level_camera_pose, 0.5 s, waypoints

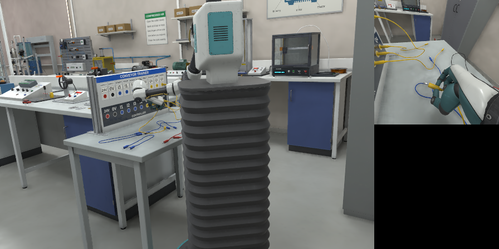R -209 380 1912, -11 87 47, 97 -2 26, 1, tips 17 35 106, 19 56 108, 7 45 63, -10 43 56, -22 42 51. Base. Camera 1256, -1 25 97, 100 6 0
R448595728489587547597498526001t500500500i500500500m500500500r500500500l500500500 B500500500

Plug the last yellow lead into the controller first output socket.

R448595728489587547597498526000t500505498i501495497 B471451500
